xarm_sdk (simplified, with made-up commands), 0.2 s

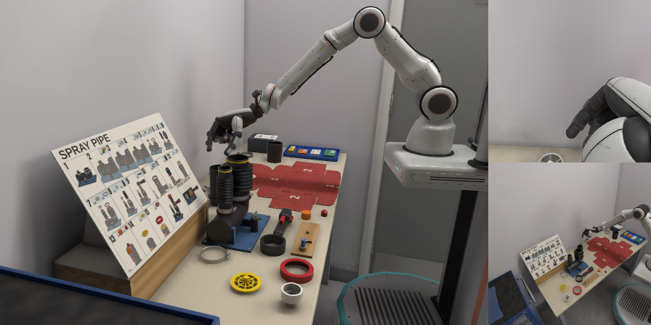R 820 28 176, 27 54 -80, 92 -39 5, 35, tips 21 28 177, 21 105 178, 9 62 105, -14 57 93, -30 56 85. Base. Camera 563 1388 586, 11 -94 -32, -99 -12 1
arm.set_servo_cartesian([819.6, 27.5, 175.7, 176.7, -36.9, 69.0])
arm.set_gripper_position(216)
arm.move_thumb(21.3, 27.6, 176.7)
arm.move_index(21.1, 105.5, 178.5)
arm.move_middle(9.3, 61.6, 105.4)
arm.move_ring(-14.3, 57.1, 93.5)
arm.move_little(-30.1, 55.7, 84.9)
base.move(0.0, 0.0, 0.0)

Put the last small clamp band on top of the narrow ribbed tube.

arm.set_servo_cartesian([819.6, 16.3, 155.2, 175.5, -40.6, 65.7])
arm.set_gripper_position(214)
arm.move_thumb(21.5, 27.4, 176.7)
arm.move_index(21.0, 105.5, 178.4)
arm.move_middle(9.3, 61.5, 105.4)
arm.move_ring(-14.4, 57.1, 93.5)
arm.move_little(-30.4, 55.8, 85.1)
base.move(0.1, -0.1, 0.0)
